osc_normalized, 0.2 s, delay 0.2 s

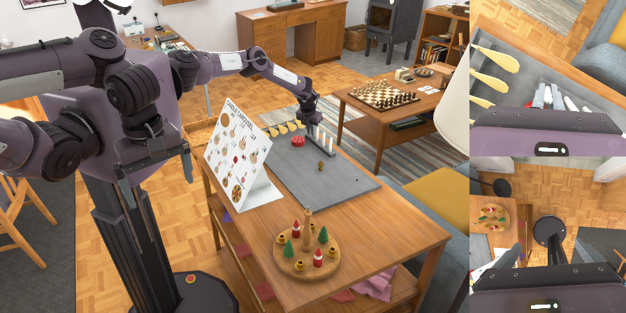R 292 -163 1242, 0 0 -100, -50 -87 0, 110. L 305 802 829, 7 25 -97, 97 -26 0, 11. Base. Camera 690 -514 1651, -43 70 -57, 88 47 -9

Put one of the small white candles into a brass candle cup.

[0.000, 0.000, 0.000, 0.000, 0.000, 0.000, -1.00, 0.002, 0.001, 0.123, 0.000, 0.002, -0.041, 0.99, 0.000, 0.000, 0.000]
